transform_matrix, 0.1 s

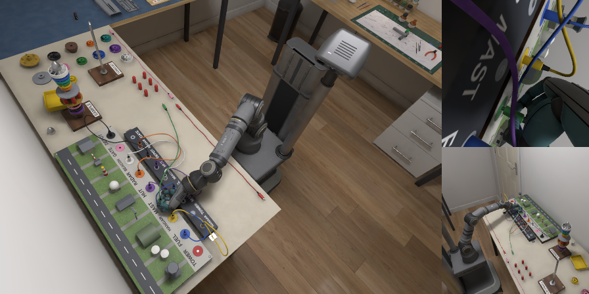R 643 72 45, 52 -70 -50, 80 61 -2, 0, tips 13 31 89, 15 48 91, 5 38 52. Base. Camera 805 411 987, -43 -33 -84, -75 65 13
matrix: -0.318 0.795 0.516 0.643 0.382 0.606 -0.698 0.072 -0.868 -0.024 -0.496 0.045; gripper: 0.000; thumb: 0.013 0.031 0.089; index: 0.015 0.048 0.091; middle: 0.005 0.038 0.052
base: 0.000 0.000 0.000

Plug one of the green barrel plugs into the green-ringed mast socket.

matrix: -0.324 0.797 0.510 0.641 0.379 0.603 -0.702 0.070 -0.867 -0.034 -0.497 0.036; thumb: 0.019 0.052 0.074; index: 0.021 0.025 0.074
